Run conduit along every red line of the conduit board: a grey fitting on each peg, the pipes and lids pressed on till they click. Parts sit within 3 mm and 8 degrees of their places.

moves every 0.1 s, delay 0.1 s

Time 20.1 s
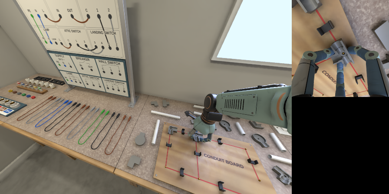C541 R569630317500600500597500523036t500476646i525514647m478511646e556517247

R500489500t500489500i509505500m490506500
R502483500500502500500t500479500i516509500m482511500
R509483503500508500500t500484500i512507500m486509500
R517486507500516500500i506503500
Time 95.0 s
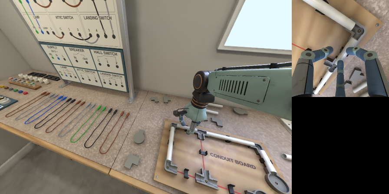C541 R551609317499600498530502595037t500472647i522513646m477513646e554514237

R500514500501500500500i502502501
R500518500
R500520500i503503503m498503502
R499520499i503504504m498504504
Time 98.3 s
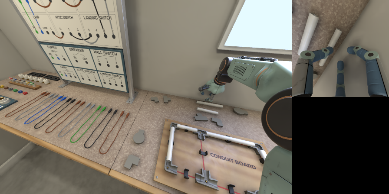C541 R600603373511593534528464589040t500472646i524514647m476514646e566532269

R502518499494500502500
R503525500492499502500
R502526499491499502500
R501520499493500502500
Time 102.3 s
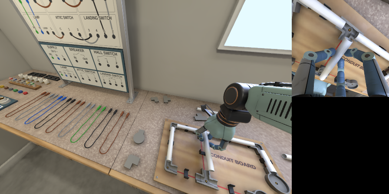C541 R566607298500600501596500471022t500478646i515510644m486510645e551511218

hold
hold
hold
hold
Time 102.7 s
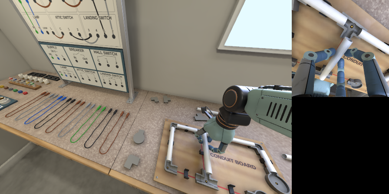C541 R566607298500600500595500470022t500478646i515510644m486510645e551511218

R501505502497500501500
R501510503496500501500
R500512503497500501500
R500511501
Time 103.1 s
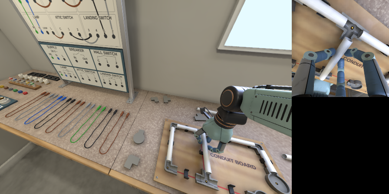C541 R566611298499600496595500470022t500478646i515510644m486510645e552511223

R500510500
R500508500
R500505500
hold
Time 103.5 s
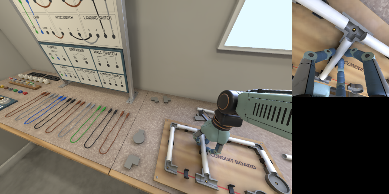C541 R566614299499600496595500470022t500478646i514510644m486510644e552512225

hold
R500500500t500505498i498497499m502497499
R500499500t500502500i499499500m501499500
R500497500t500499500i501501500m499501500
R500493500t500497500i502501500m497501500
R500484500
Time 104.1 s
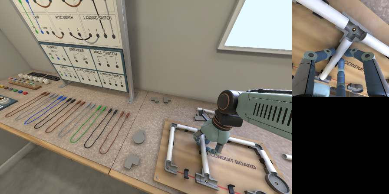C541 R566613298499600496595500470025t500477646i515511644m485511645e552511224

R498478498
R487486487502500499500i503501501m498501501
R477498477504500498500i504501501m496501501
R482507482t500499500i505501501m496501501
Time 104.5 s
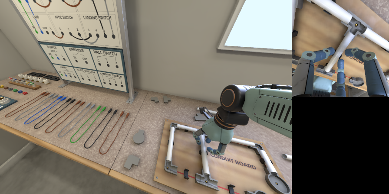C541 R560607293501600499595499470029t500475646i518512645m482512645e552511214

R493510494i504501501m496501501
R499511501i503501501
R500511500m498501501
R500515499i503501502m498501502
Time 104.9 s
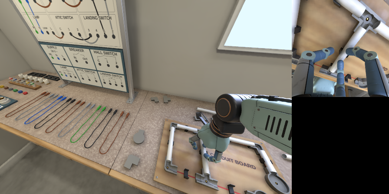C541 R559610292501600500595499470033t500474646i520512644m480512644e552511213

R500517500i503501503m497501503
R500517500i503502504m497502504
R499517500i504503505m497503505
Rm496503505
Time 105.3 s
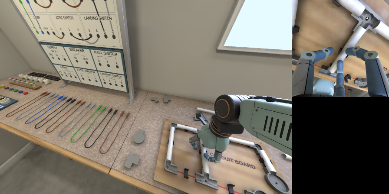C540 R559610292502600500595498469033t500474646i520511643m479511643e552511214

Ri505504506m496504506
R499516500
R499511500i506505506m495504506
R499505500i507505506m495505506
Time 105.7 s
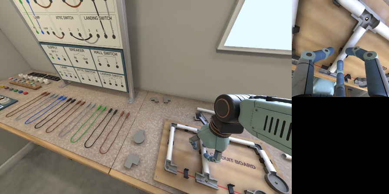C541 R559609292502600500595498469032t500474646i520511645m479512645e552511213

R500500500i508505505
R501496501500498502500m493505504
R506491509500493501500i508504503m493504503
R512489520500487501500i503502500m498501500
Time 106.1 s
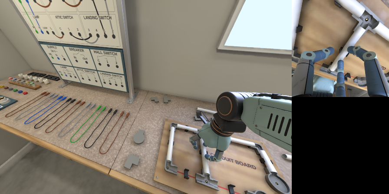C541 R560607293501600500597499474042t500474646i526516650m474516650e552511214

R520492533500478501500i497498497m503498497
R526496543500471500500i496497497m504497497
R529500548500468500500i496497497
R530501550500466500500m501499499
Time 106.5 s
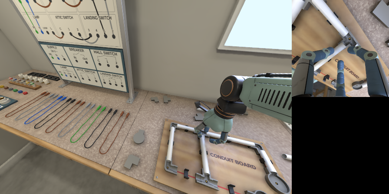C541 R570605311500600500599500514037t500474646i524514647m477514647e553512231

R530501549500466500500
R529501549500466500500
R529501549501466500500
R530502550501465500500
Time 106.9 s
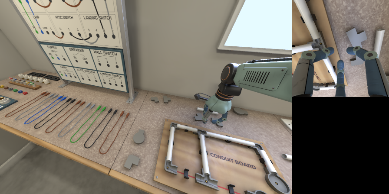C541 R583605332500600499579501561036t500474646i522513646m478513647e559520252

R530502549501466500500
R528501547501468500500
R523501538501474499500
R517501528500480499500
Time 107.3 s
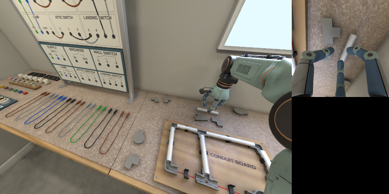C541 R595605352500600499543501590036t500474646i522513646m478513647e567533270

R509500515500489500500
R502500505501497500500
hold
hold
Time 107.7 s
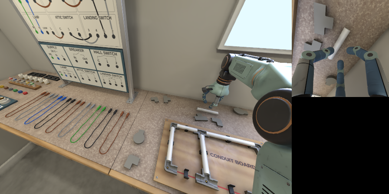C541 R597605356500600500534500594036t500474646i522513646m478513647e569536274

R500510499t500494500i505503500m495503499
R501519498
R501524498m495502500
R500526499
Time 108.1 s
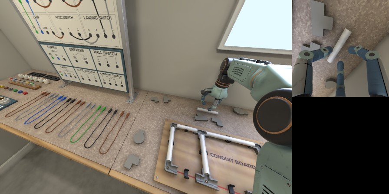C541 R597612355500600500534500594046t500469646i527515646m474516646e569536274

R500521499
R500513500
R500506500
hold
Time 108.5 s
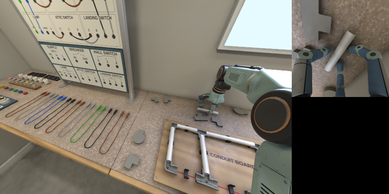C541 R597618355500600500534500594047t500468646i527516646m472516647e569537275

hold
Rt500511500i491494500m510494500
hold
Rt500511500i490494500m511494500
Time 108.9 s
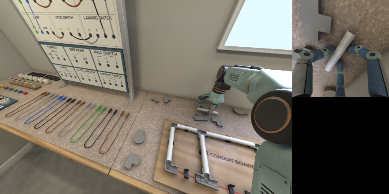C541 R597618355500600500534500594034t500476646i522512646m478513647e569537275

Rt500502500i498499500m502499499
Rt500503499i496498498m504498498
Rt500506497i493496496m508495496
R499494499
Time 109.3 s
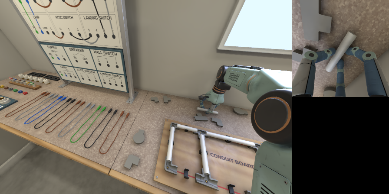C541 R597619355500600500534500594027t500479646i518511645m482511646e569537275

R499481497t500507497i494495497
R496471486498499500500i495496498m505496498
R492469469495499501500
R489476456493500502500
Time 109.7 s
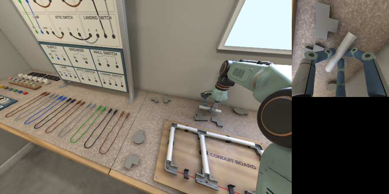C541 R595608348500600497534503594022t500479646i515511644m486510645e567532269

R487488448491500503500
R486496444490499503500
R486499443490499503500i497495499m503495498
R485500443490499504500
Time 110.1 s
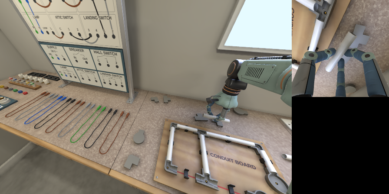C541 R590605324496599484532516593022t500479646i515511645m486510645e562522255

R485500443490499504500
R486500444490500503500
R486500443490500503500
R486500443490499503500
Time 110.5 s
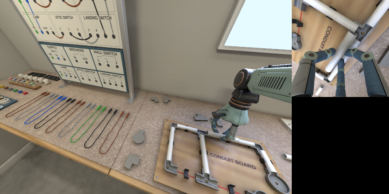C541 R583605299491595471531530590022t500479646i515510645m486510645e557516241

R485500443490499503500
R485501444490499504500i498494497m502494498
R486502444490500504500
R488505451491500503500
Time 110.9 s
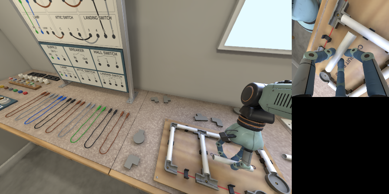C541 R577605274487590458528544586022t500478646i515510644m485510645e551512228

R490510463493499502500
R494510478
R498505491498500501500
R500501498
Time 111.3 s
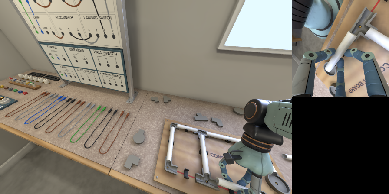C541 R574608263485587453526549583022t500478646i515510644m485509645e550511224

hold
hold
R500505500499499499500
R500510501499499498500i499495499
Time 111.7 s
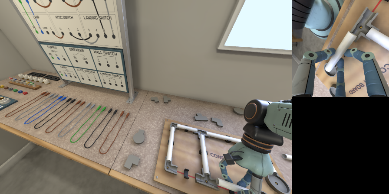C541 R574609263486587452526550583022t500478646i515510644m485509645e550511225

R500511501
R500509500
R500508500
R500506500
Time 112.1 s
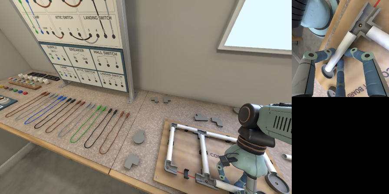C541 R574613263487587452526550583022t500478646i515510644m485509645e551512227

R500503500
hold
Rm501495499
hold
Rt500506498i499496499m501496499
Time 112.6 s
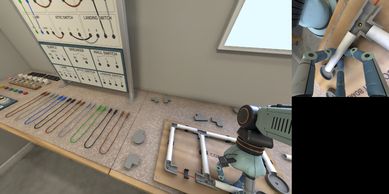C541 R574614263487587452526550582022t500478646i515510644m485509645e551512227

Rt500502500i500499500m501499500
R500500501t500499500i501501500m499501500
R500499501t500497500i503502500m497502500
R500497502t500496499i504502500m496502500
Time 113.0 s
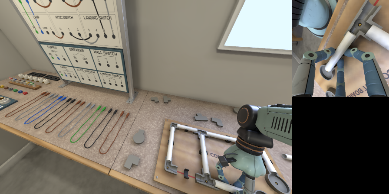C541 R574614263487587452526550583025t500476647i516511644m484510645e551512227

R501489505504499499500
R502483506509499497500i504501501m496502501
R500485497516500495500t500499500i504501501m496502501
R496490486522501494500i504502502m496502501
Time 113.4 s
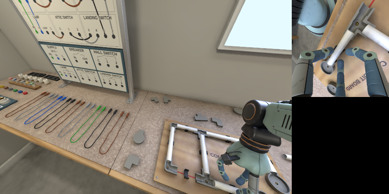C541 R575608264491593464527537589034t500473646i520512645m480513646e546511217

R494494480525501493500m497501501
R495499481523500494500i502501501
R497506489516500495500
R499510496509500497500t500500501i501500500m499500500
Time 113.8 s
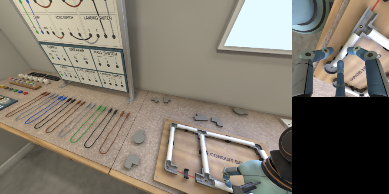C541 R573608259500600496530504595038t500473646i523514647m477514646e530515192

R501511500504500499500
R500512499501500500500
R500515499i502502502
R500517498i502503503m499502502
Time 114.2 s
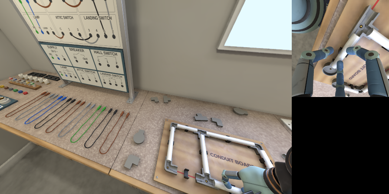C541 R573610259501600502530498595037t500473647i523511644m477512644e528516190

R500517498i502504504m498503503
Ri502505505m498504504
Ri503506506m498505505
Ri503507506m498506505
R499516497i503507507m498506506
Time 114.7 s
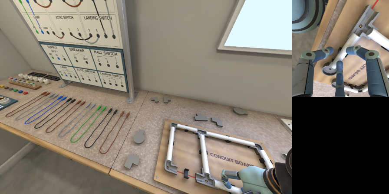C541 R573610259502600503530497595036t500473647i523511644m477511644e527516190

R499511498i504508507m497507506
R500506498i504508507
R500502499i505508505m497507504
R502497500i506508504
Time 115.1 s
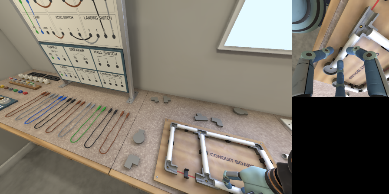C541 R573608258501600502530498595037t500473647i521513648m477514648e527517189

R513492504i507507503
R525489509i505504501m499500499
R539492514i499497497m501496497
R553496517i497495496
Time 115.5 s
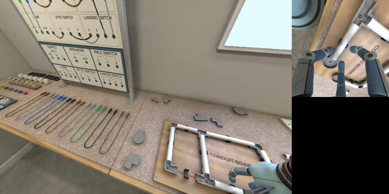C541 R583605262500600500530500595045t500473647i527519650m475517649e527514202

R558499518i497495497m501497498
R559500518
R560501519
R560501519
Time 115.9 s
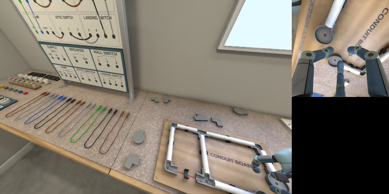C541 R606604269500600500530500595040t500473647i524514647m476514647e536512219

R559501519
R558501519
R559501520
R560500520
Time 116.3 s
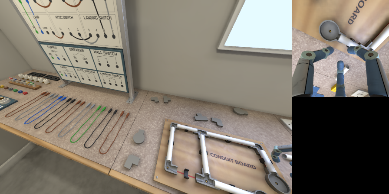C541 R635605278500600500530500595040t500473647i524514647m476514647e562515238

R559500519
R556501518
R547501516
R535501512
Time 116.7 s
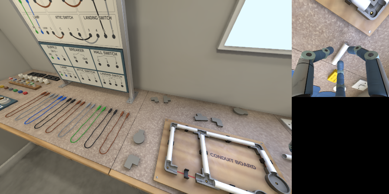C541 R658605285500600500530500595040t500473647i524514647m476514647e582524247

R519500507
R506500503
hold
R499500500500500500500
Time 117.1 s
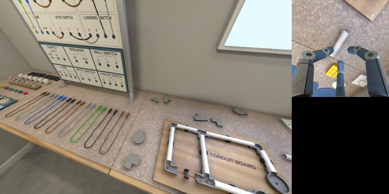C541 R664605287501600500530500595040t500473647i524514647m476514647e587526249

hold
R500502500t500495500i503502500m496502500
R500509500
R500518500
R499524500
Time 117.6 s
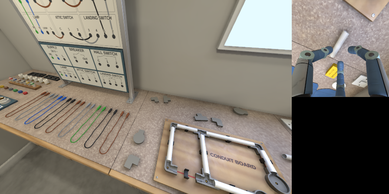C541 R664608287500600500530500595046t500469647i527516647m473516647e587527249

R499527500
R500521500
R500513499
R500506499
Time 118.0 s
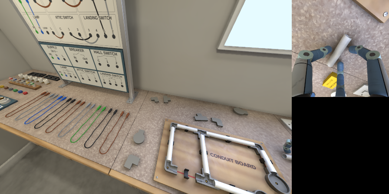C541 R663618287500600500530500595048t500468647i527516647m472516647e589528250

R500502500
Ri501500500
hold
Rt500507500i495497500m505497500
Rt500513500i490494500m510494500
Rt500513500m510494500
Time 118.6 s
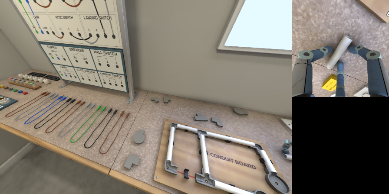C541 R663618287500600500530500595044t500471647i526515647m474515647e589528250

Rt500506500i490494500m510494500
Ri495497500m501499500
Ri495496499
Rt500507498i496497498m504497498
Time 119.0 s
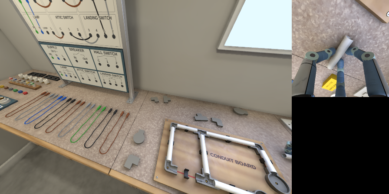C541 R663618287500600500530500595027t500478648i518511647m481511647e589528250

Rt500510496i493495496m509494496
R500499500t500511495i492494495m511493495
R498488500t500510496i493494496m509493496
R492474499499500500500m506494497
